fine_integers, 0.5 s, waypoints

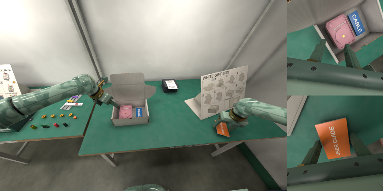R 397 -516 27, 0 1 -100, -41 -91 -1, 71. L 542 147 147, 22 -36 -91, -66 -74 13, 45. Base. Camera 151 -6 587, 71 -6 -70, -8 -100 0
39683,-51599,2709,-30631,6495,-1,7062,54207,14734,14677,26630,-9672,4889,4510,0,0,0

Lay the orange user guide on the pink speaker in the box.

39694,-51616,2677,-30651,6506,-23,7062,58964,25605,17429,20477,-16167,6332,3910,-13,6,4
